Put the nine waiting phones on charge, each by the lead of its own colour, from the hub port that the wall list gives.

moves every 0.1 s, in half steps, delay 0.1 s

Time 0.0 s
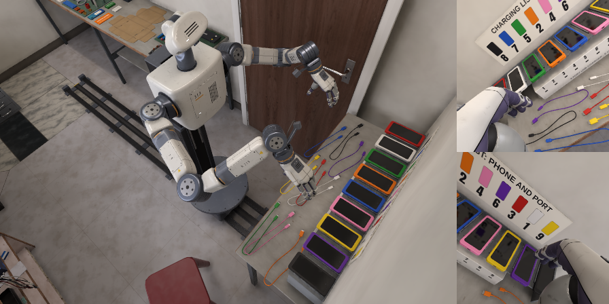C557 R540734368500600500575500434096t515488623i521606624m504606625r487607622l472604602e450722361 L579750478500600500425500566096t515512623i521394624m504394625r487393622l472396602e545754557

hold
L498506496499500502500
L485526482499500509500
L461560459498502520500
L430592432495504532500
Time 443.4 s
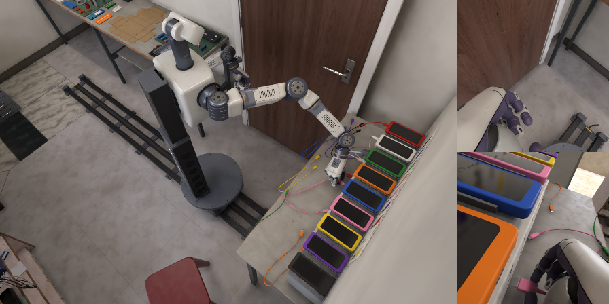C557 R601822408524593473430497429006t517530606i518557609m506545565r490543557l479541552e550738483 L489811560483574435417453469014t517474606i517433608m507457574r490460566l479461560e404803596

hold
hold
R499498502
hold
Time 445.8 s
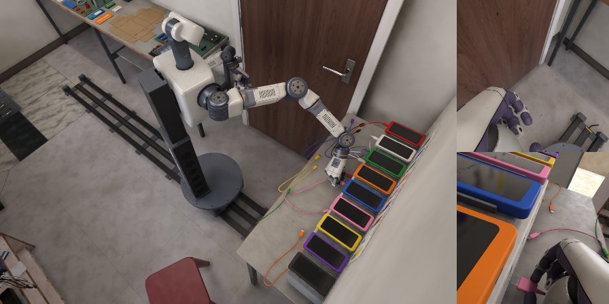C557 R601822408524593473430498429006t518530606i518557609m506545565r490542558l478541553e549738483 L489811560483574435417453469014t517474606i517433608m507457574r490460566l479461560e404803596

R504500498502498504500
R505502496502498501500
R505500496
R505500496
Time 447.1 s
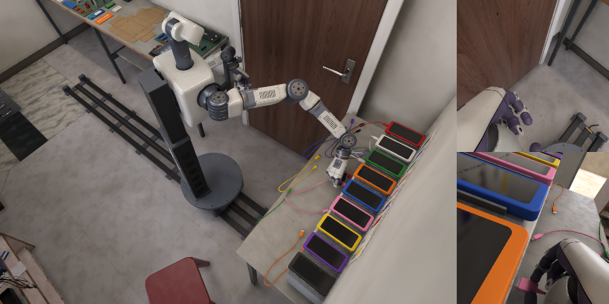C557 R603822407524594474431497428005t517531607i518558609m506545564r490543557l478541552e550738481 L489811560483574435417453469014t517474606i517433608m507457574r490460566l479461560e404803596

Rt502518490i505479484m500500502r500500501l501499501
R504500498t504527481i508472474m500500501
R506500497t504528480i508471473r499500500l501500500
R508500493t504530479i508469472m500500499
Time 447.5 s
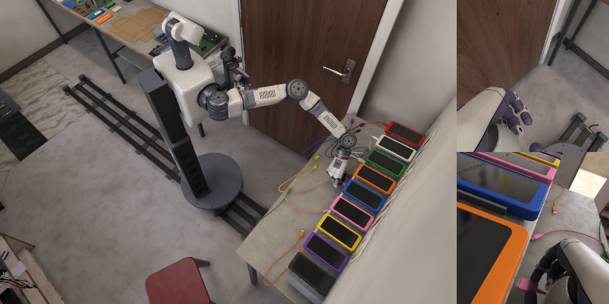C557 R603822407524594474431498428005t517532607i518558609m506545564r490543557l478541552e550738481 L489811560483574435417453469014t517474606i517433608m507457574r490460566l479461560e404803596

R510500494t504529479r500500499l500501499
R511500493i509468471r500500499
hold
hold
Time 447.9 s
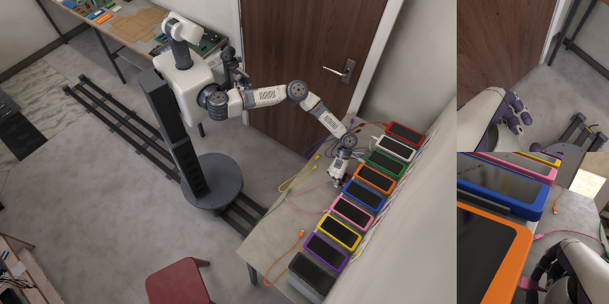C557 R603822406523594474431497428003t516534606i518560609m506545563r490543557l478542551e550739480 L489811560483574435417454469014t517474606i517433608m507457574r490460566l479461560e404803596

Rt506526481i509466470
hold
R509500496
R512500500495498504500
R515500502491498508500
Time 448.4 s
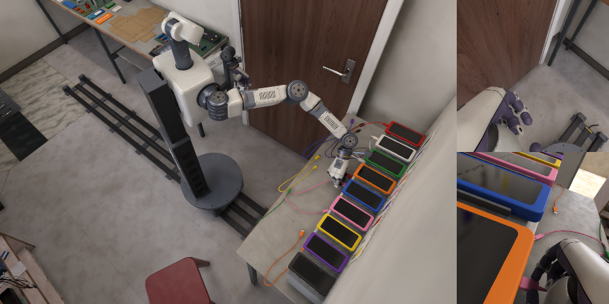C557 R604822406523594474431497428003t516534606i518560609m506545563r490543556l478542551e550739479 L489811560483574435417454469014t517474606i517433608m507457574r490460566l479461560e404803596

R516502500
hold
R516500493
hold
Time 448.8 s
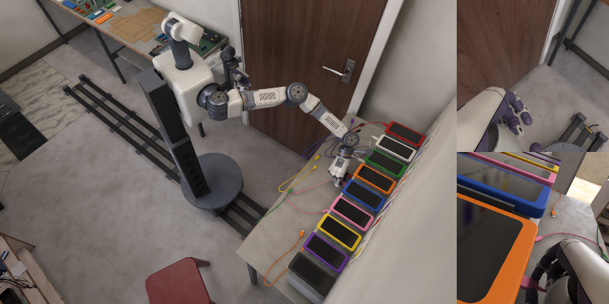C557 R604822407520594470431492428003t517535606i518561609m506545563r490543556l478542551e550742479 L488811560483574435417454469014t517474606i517433608m507457574r490460566l479461560e404803596

hold
R511500497
hold
hold
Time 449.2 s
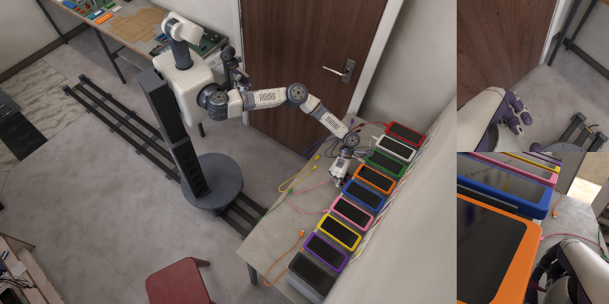C557 R605822406520593470431492428003t517535606i518561609m506545563r490543556l478542551e550742478 L489811560483574435417454469014t517474606i517433608m507457574r490460566l479461560e404803596

hold
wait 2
R512500500
R515500497
R517500494
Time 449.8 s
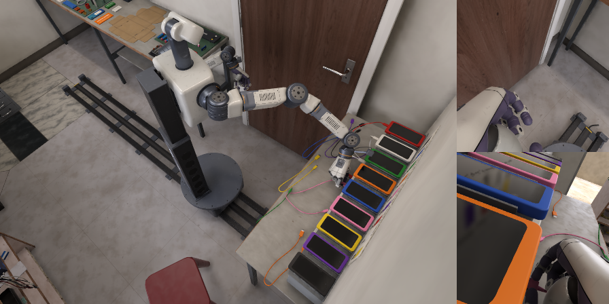C557 R605822406520593470431492428003t517535606i518561609m506545563r490543556l478542551e550743478 L489811560483574435417454469014t517474606i517433608m507457574r490460566l479461560e404803596

R521500491t504527479i508467473
R521500491
R521500491
R519500490500498500500
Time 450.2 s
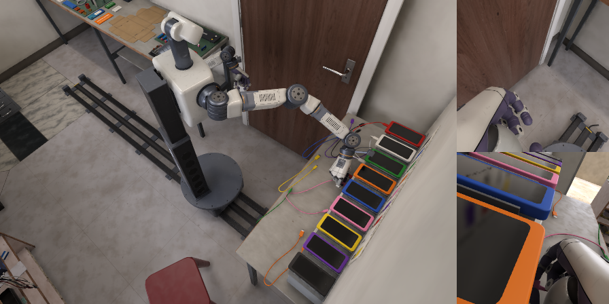C557 R605822406519594470431492428002t515536606i518562610m506545563r490543556l478542551e550743477 L488811560483574435417454469014t517474606i517433608m507457574r490460566l479461560e404803596

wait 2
R517500494
hold
R520500493
R522500490
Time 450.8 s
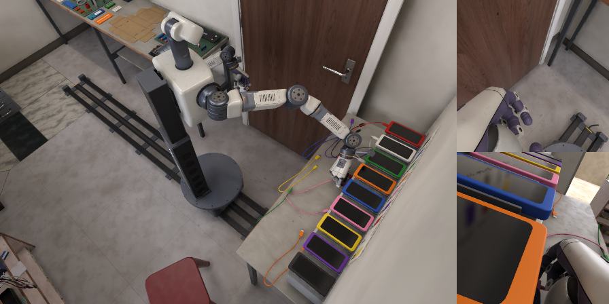C557 R606822406519594470430491429002t515537605i517563610m506545563r490543556l478542551e550744476 L488811560483574435417454469014t517474606i517433608m507457574r490460566l479461560e404803596

R523500488
R524500486
Rt508524481i509464471
R523500488
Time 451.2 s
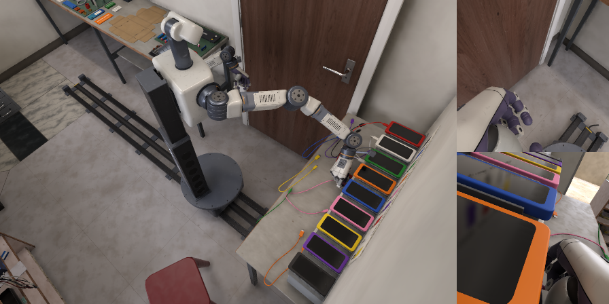C557 R606822406519594470430491429002t513538605i517564610m506545563r490543556l478542551e551744475 L488811560483574435417454469014t517474606i517433608m507457574r490460566l479461560e404803596

hold
hold
R507500492500498500500t507519487i507470481
R496500495500500500500t502507496i502488495
R493500496501500503500t500499500i500501500
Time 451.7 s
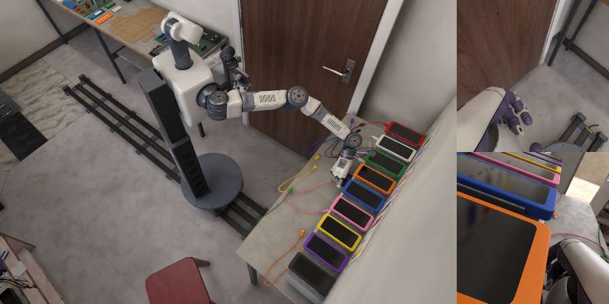C557 R606822406519594470430492429002t512537605i517563610m506545563r490543556l478542551e551744475 L488811560483574435417454469014t517474606i517433608m507457574r490460566l479461560e404803596

Rt500498500i500505500
Rt499496500i499507500
R497500498t501491502i499507499m500499505r500499502l501498502
R493498505t504490502i500502498m500500506r500498506l500499502
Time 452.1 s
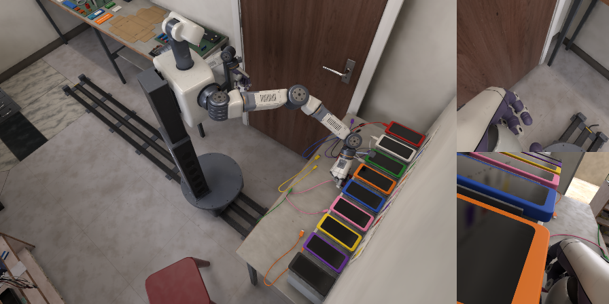C557 R605822405518594470430491429009t512533605i517568610m506545563r490543556l478542551e551743476 L489811560483574435417453469014t517474606i517433608m507457574r490460566l479461560e404803596

R488494514t505493501m500500506r500499504l501498505
R481490526t504495500i500498499m500500506l500499504
R475488532t503496500m500499505r500500502
R482492524l500500502
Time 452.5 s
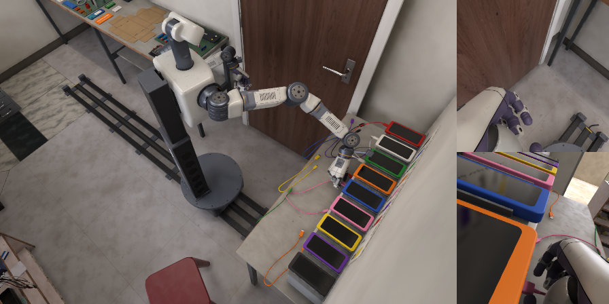C557 R603821407518594470430491429015t518526606i517568608m506544571r490541561l479540556e550741480 L489811560483574435417453469014t517474606i517433608m507457574r490460566l479461560e404803596

Rt500501500r500500502
Rt499503500r500500502l500500502
R501500498r500500502
Rr500500502
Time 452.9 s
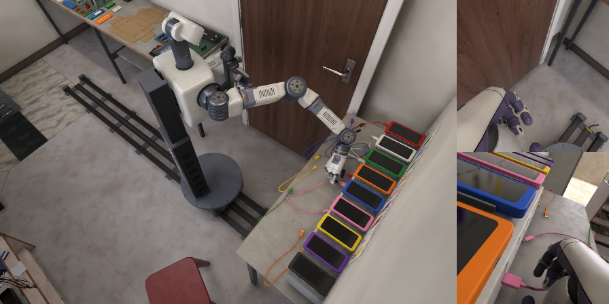C557 R600820410518594471430491429016t518525606i517568608m506543574r490541563l478540558e549739485 L489811560483574435417453469014t517474606i517433608m507457574r490460566l479461560e404803596

Rl501500501
Rr500499501
Rr500499501
R500500500
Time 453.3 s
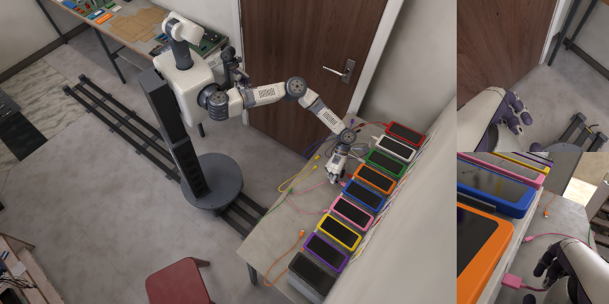C557 R600819410518594470430491429014t518527606i517568608m506543574r490541566l479539559e549739485 L489811560483574435417453469014t517474606i517433608m507457574r490460566l479461560e404803596

hold
hold
R472474509500492500500t500502499i501497499
R443448516503482499500t501510497i502490496m500500498r500500498l500500498
R423440513504472500500t500504499i501496499m500501500r500500499l500499500e471402571
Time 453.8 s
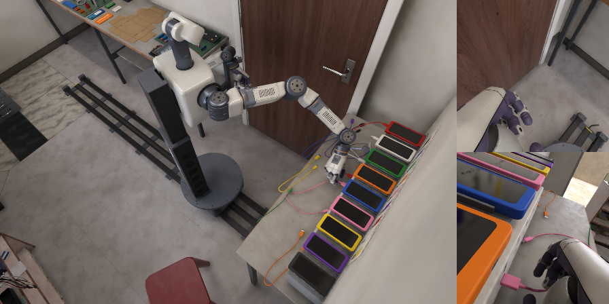C557 R598818410518594471432491428013t518527606i517567608m506543574r490540566l479539559e548736487 L489811560483574435417453469014t517474606i517433608m507457574r490460566l479461560e404803596

R415450500503466502500t501511496i502490496m500500498r500500498l500500498e472406549
R419472481502464504500t499496502i499504502m500500502r500500501l500500501
R425490471502464504500
R429500466502464504500r500500502
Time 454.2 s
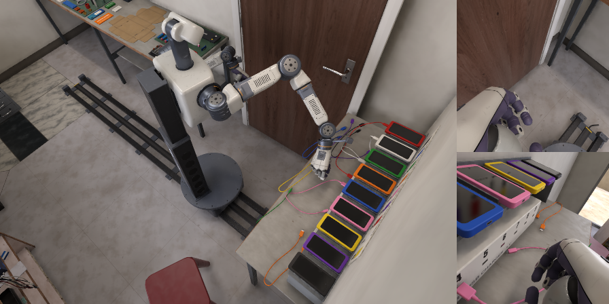C557 R582808411524595479450493413000t518536604i519558605m506543573r490540564l478539558e543718498 L489811560483574435417453469014t517474606i517433608m507457574r490460566l479461560e404803596

R429500466502462504500
R430498465502462504500
R430500465502464504500
R430502465502464504500
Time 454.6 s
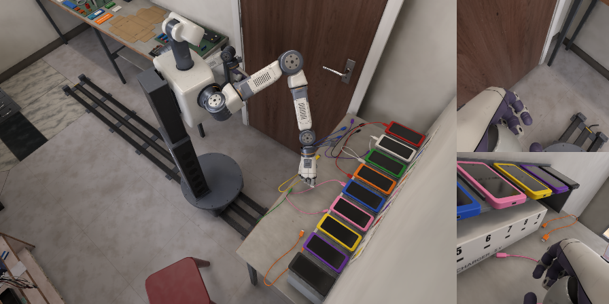C557 R568808404526596487476494403010t517529606i518565607m506543575r490540566l478539559e544706490 L489811560483574435417453469014t517474606i517433608m507457574r490460566l479461560e404803596

R432502466502462504500
R430500465502462504500
R430500465502462504500e513492408
R432500466501462503500e513502406
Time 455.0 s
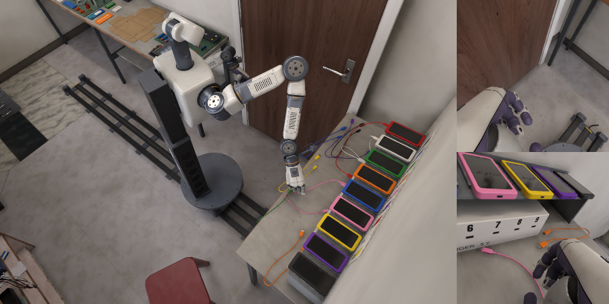C557 R553808397525597496503496400010t517529606i518565607m506543575r490540566l478539559e547700474 L489811560483574435417453469014t517474606i517433608m507457574r490460566l479461560e404803596

R432502466502464501500e511514405
R432502466503464502500e507524407
R430502465502462504500e504532405
R432502466502462504500
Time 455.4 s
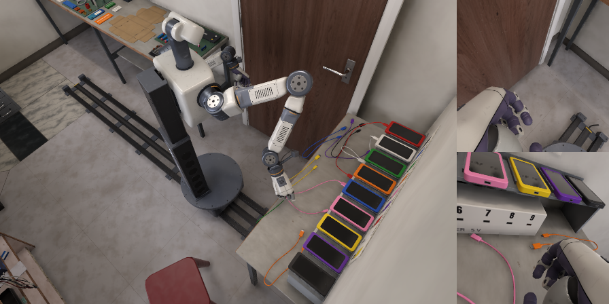C557 R538808390523597504529498404010t517529606i518565607m506543575r490540566l478539559e549703454 L489811560483574435417453469014t517474606i517433608m507457574r490460566l479461560e404803596

R428504465502462504500
R424518468501466503500
R424536472501470503500e477562392
R438550480
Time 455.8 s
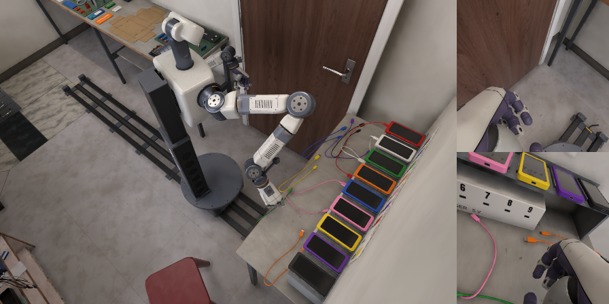C557 R523810383518598511553500415010t517529606i518565607m506543575r490540566l478539559e548713435 L489811560483574435417453469014t517474606i517433608m507457574r490460566l479461560e404803596

R455552490500494500500
R476534498
hold
hold
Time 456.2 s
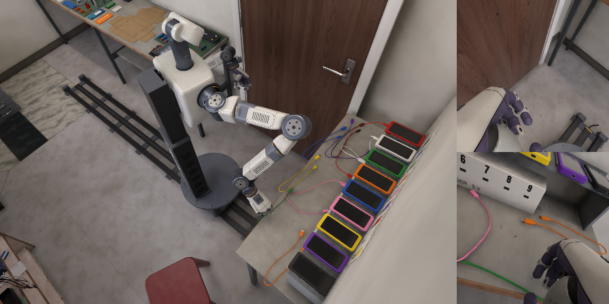C557 R513819381516598512560500420010t517529606i518565607m506543575r490540566l478539559e543721419 L489811560483574435417453469014t517474606i517433608m507457574r490460566l479461560e404803596

hold
hold
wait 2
R500502500
hold
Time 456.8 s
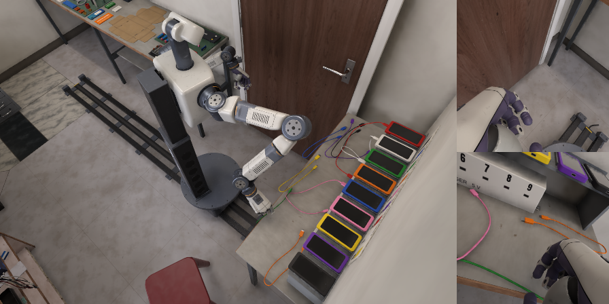C557 R513819381516598512560500420010t517529606i518565607m506543575r490540566l478539559e543721419 L489811560483574435417453469014t517474606i517433608m507457574r490460566l479461560e404803596

hold
hold
R516526496
R529552494500498500500
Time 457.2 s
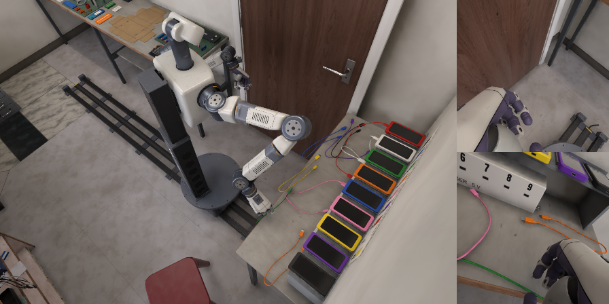C557 R513820381516598512560500420010t517529606i518565607m506543575r490540566l478539559e543722419 L489811560483574435417453469014t517474606i517433608m507457574r490460566l479461560e404803596

R529558494
R517550494500500500500
R508536498
R502526501
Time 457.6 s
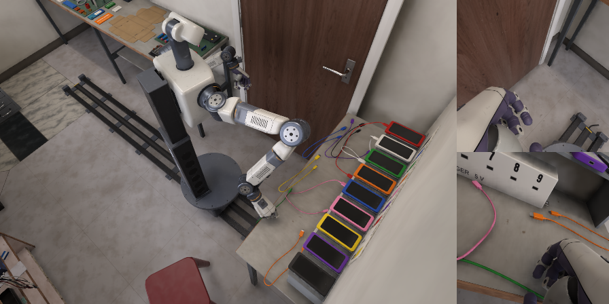C557 R518830379516598513560500420010t517529606i518565607m506543575r490540566l478539559e541724414 L489811560483574435417453469014t517474606i517433608m507457574r490460566l479461560e404803596

hold
R500504500
R500502500
hold
Rt500505500i500496500
hold
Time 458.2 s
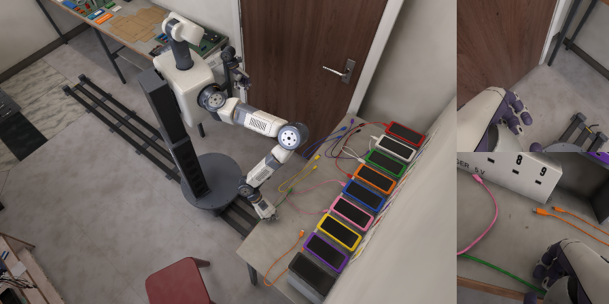C557 R518833380516598512560500420010t518529606i518565607m506543575r490540566l478539559e540726412 L489811560483574435417453469014t517474606i517433608m507457574r490460566l479461560e404803596

Ri500496500
Rt500497500i501496500
Ri501496501
Ri501496501
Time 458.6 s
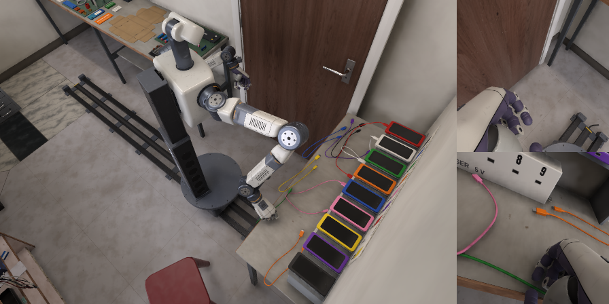C557 R518833380516598512560500420004t518533606i518560607m506543575r490540566l478539559e540726412 L489811560483574435417453469014t517474606i517433608m507457574r490460566l479461560e404803596

Ri500496501
Ri500495500
Ri500495500
Ri500498500
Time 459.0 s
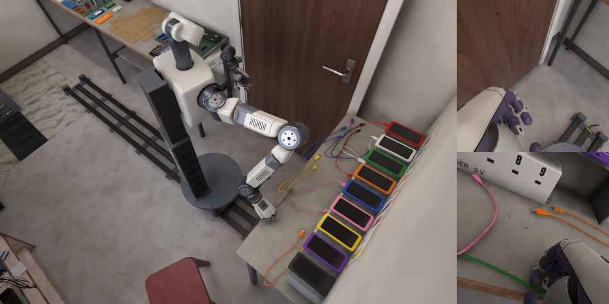C557 R518833379516598512560500420005t518529606i519555608m506543575r490540566l478539559e540726412 L489811560483574435417453469014t517474606i517433608m507457574r490460566l479461560e404803596

Rt500503500i500499499m500500499r500500499
Rt501506499i501497498m500500497r500500497l501500498
Rt501507498i501495497
R501494498t500506498i501495498m500500497r500500497l501500497
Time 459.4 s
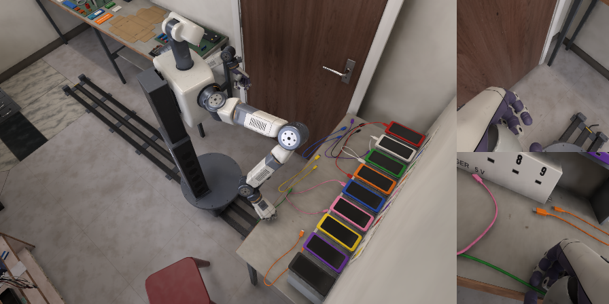C557 R518834380516598512560500420000t518533605i520552606m507543573r490540564l479539558e539726412 L489811560483574435417453469014t517474606i517433608m507457574r490460566l479461560e404803596

R500486496t500504499i501496499m500500497r500500497
R496480486m500500497r500500497l501500498
R492480474t500502500i500498500m500500497r500500497l500500498
R489480464m500500497l500500498
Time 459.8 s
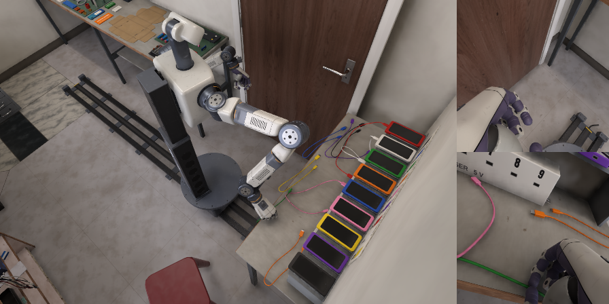C557 R518831378516598513560500420000t518536606i521549606m507543569r490540561l479539556e540725414 L489811560483574435417453469014t517474606i517433608m507457574r490460566l479461560e404803596

R488482456t499503499r500501498l500501498
R487484454i500497499m500501499l500501499
R486484453r500502500
R486484453
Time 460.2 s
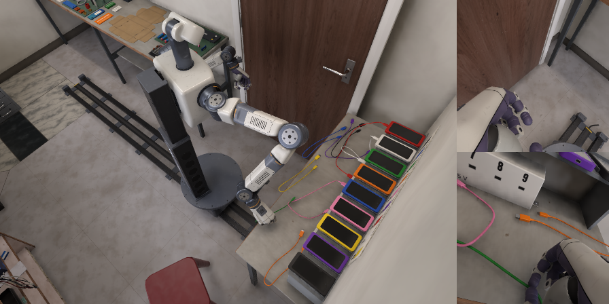C557 R516827370516598513560500420000t518536606i520549607m507544566r490540559l479540553e539725412 L489811560483574435417453469014t517474606i517433608m507457574r490460566l479461560e404803596

R486482453500498500500
R486484453t500505498i501496498
R486484455t500504498i501497498
R493490473
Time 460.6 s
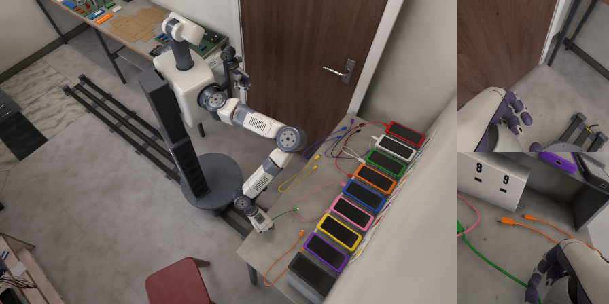C557 R513824360516598513561501421000t518536606i520549607m507544566r490542559l479540553e537727409 L489811560483574435417453469014t517474606i517433608m507457574r490460566l479461560e404803596

hold
hold
hold
hold
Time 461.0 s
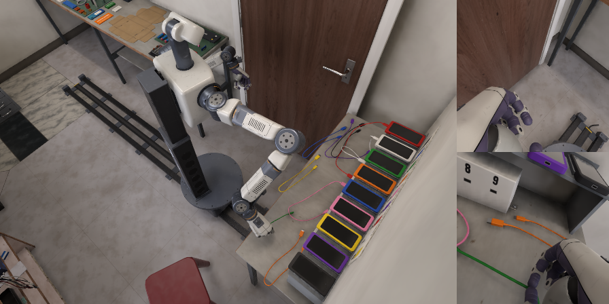C557 R512823357516598513561500421000t518536607i520549607m507544566r490542559l479540553e536727407 L489811560483574435417453469014t517474606i517433608m507457574r490460566l479461560e404803596

hold
hold
hold
hold
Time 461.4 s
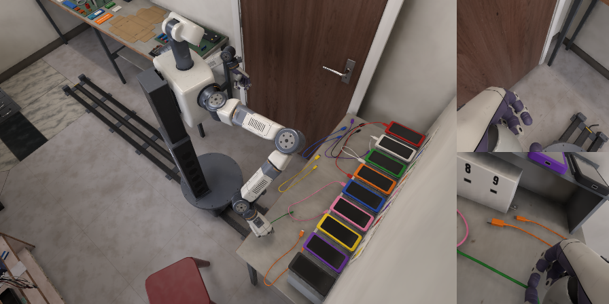C557 R512823357516598513561500421000t518536607i520549607m507544566r490542559l479540553e536727408 L489811560483574435417453469014t517474606i517433608m507457574r490460566l479461560e404803596

hold
hold
hold
hold
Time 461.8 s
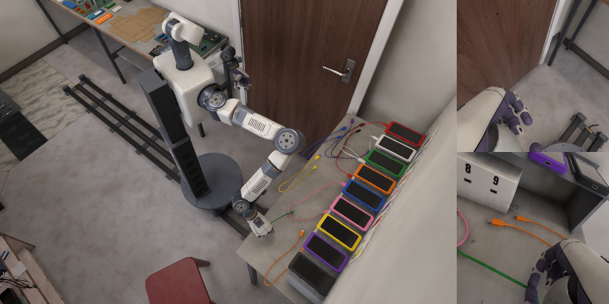C557 R512823357516598513561500421000t518536607i520549607m507544566r490542559l479540553e536727408 L489811560483574435417453469014t517474606i517433608m507457574r490460566l479461560e404803596

hold
hold
hold
hold
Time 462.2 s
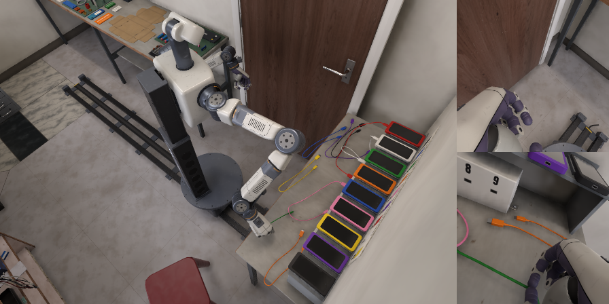C557 R512823357516598513561500421000t518536607i520549607m507544566r490542559l479540553e536727408 L489811560483574435417453469014t517474606i517433608m507457574r490460566l479461560e404803596

hold
hold
hold
hold
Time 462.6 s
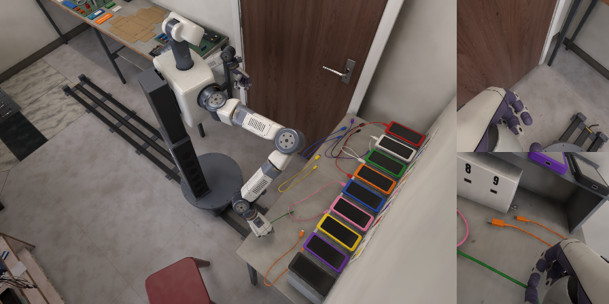C557 R512823357516598513561500421000t518536607i520549607m507544566r490542559l479540553e536727408 L489811560483574435417453469014t517474606i517433608m507457574r490460566l479461560e404803596

hold
hold
hold
hold
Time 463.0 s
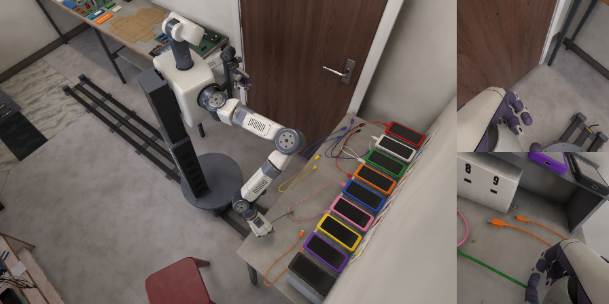C557 R512823357516598513561500421000t518536607i520549607m507544566r490542559l479540553e536727408 L489811560483574435417453469014t517474606i517433608m507457574r490460566l479461560e404803596

hold
hold
hold
hold
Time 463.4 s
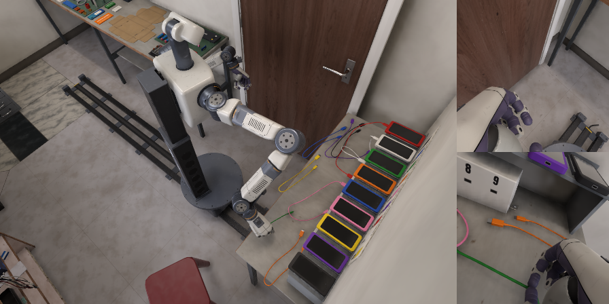C557 R512823357516598513561500421000t518536607i520549607m507544566r490542559l479540553e536727408 L489811560483574435417453469014t517474606i517433608m507457574r490460566l479461560e404803596

R487496483
R471488467
R459474463500502500500
R459458472498506499500
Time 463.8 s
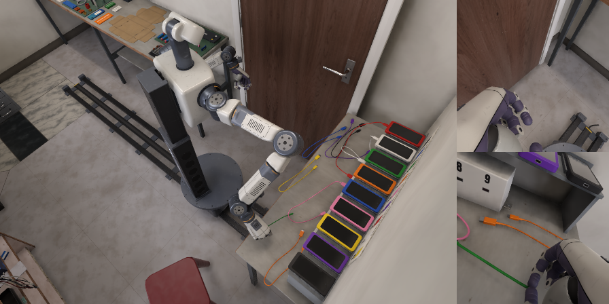C557 R508820352516598513561500420000t518536607i520549607m507544566r490542559l479540553e534728404 L489811560483574435417453469014t517474606i517433608m507457574r490460566l479461560e404803596

R466440494498510499500
R477430517498510499500
R484426528498510499500
R484426528498512499500t500505498i500496498
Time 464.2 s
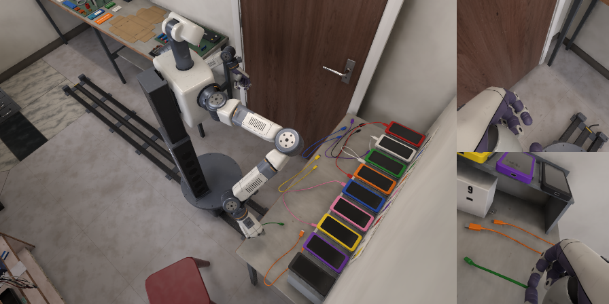C557 R502807353518598510555499416000t518536607i520549607m507544566r490542559l479540553e537727408 L489811560483574435417453469014t517474606i517433608m507457574r490460566l479461560e404803596

R482428527501512498500m500500499r499500499
R482428527501512498500t500506497i501495497m500500498r499501498l500501499
R485428526498512499500t500507497m500500497l500501498
R485426526498512499500i500494496r500501498
